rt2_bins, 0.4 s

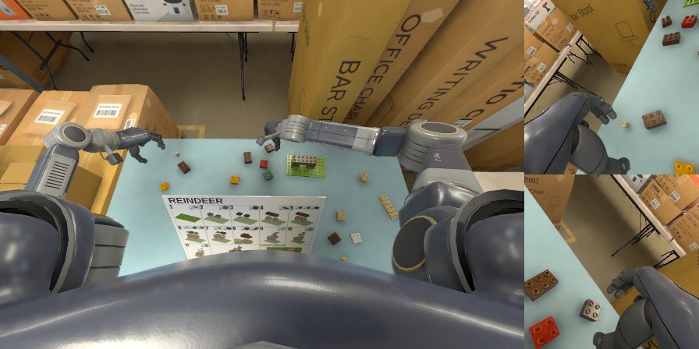R 529 -42 860, 0 0 -100, 92 38 0, 61, tips 15 9 124, 24 84 126, 6 85 125, -10 40 65, -22 39 60. L 443 400 913, 0 0 -100, -82 57 0, 60, tips 15 -9 124, 24 -84 126, 6 -84 125, -10 -40 66, -22 -39 59. Base. Head 0 66. Camera 93 2 1508, 40 0 -91, 0 -100 0

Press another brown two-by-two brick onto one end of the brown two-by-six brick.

0 134 138 107 129 130 146 95 128 128 128 128 128 128 128 128 128 128 128 129 128 128 128 128 128 128 128 128 128 95 128 128 128 128 128 128 128 128 128 128 128 128 128 128 128 128 128 128 128 128
